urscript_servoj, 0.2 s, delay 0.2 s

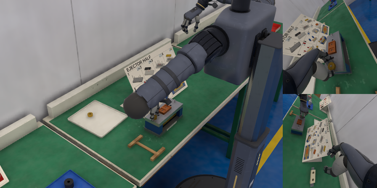R joints 45 79 -45 103 108 -64 -45, 470 -352 349, 0 1 -100, 49 87 1, 39, tips 15 20 124, 24 74 126, 6 74 125, -10 40 66, -22 39 60. L joints 29 65 -78 118 53 -28 -13, 324 183 104, 0 0 -100, -39 92 0, 21, tips 14 -29 124, 24 -66 125, 5 -63 125, -10 -42 56, -22 -42 51. Torso joints 879. Base. Camera -440 1203 1115, 53 -64 -57, -77 -64 0
servoj([0.7839, 1.3761, -0.7891, 1.8044, 1.8898, -1.1148, -0.7880]) # right
rq_move(151) # right
set_thumb([0.015, 0.020, 0.124]) # right
set_index([0.024, 0.074, 0.126]) # right
set_middle([0.006, 0.074, 0.125]) # right
set_ring([-0.010, 0.040, 0.066]) # right
set_little([-0.022, 0.039, 0.060]) # right
servoj([0.4985, 1.1390, -1.3573, 2.0571, 0.9238, -0.4909, -0.2200]) # left
rq_move(200) # left
set_thumb([0.014, -0.029, 0.124]) # left
set_index([0.024, -0.066, 0.125]) # left
set_middle([0.005, -0.063, 0.125]) # left
set_ring([-0.010, -0.042, 0.056]) # left
set_little([-0.022, -0.042, 0.051]) # left
set_torso([0.879])
set_base([0.000, 0.000, 0.0000])

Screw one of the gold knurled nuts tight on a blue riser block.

servoj([0.7837, 1.3775, -0.7890, 1.8067, 1.8905, -1.1140, -0.7869]) # right
set_little([-0.021, 0.039, 0.060]) # right
servoj([0.7440, 1.0640, -1.5140, 1.9108, 1.5903, -0.7025, -1.1512]) # left
rq_move(240) # left
set_thumb([0.017, -0.049, 0.117]) # left
set_index([0.022, -0.054, 0.121]) # left
set_middle([0.005, -0.055, 0.121]) # left
set_ring([-0.011, -0.042, 0.057]) # left
set_little([-0.021, -0.041, 0.052]) # left
